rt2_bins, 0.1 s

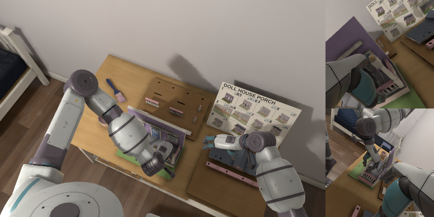R 513 -341 265, 0 1 -100, 11 99 1, 119, tips 22 -14 152, 34 130 154, 9 130 154. L 450 -85 108, -1 8 -100, -100 7 1, 19, tips 22 -38 153, 34 -78 155, 9 -78 155. Base. Camera 79 -208 1441, 42 15 -89, 32 -95 0

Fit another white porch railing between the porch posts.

0 128 128 134 136 131 123 27 128 131 128 128 125 128 128 125 128 128 128 135 128 128 127 213 128 128 128 128 128 128 128 128 128 128 128 128
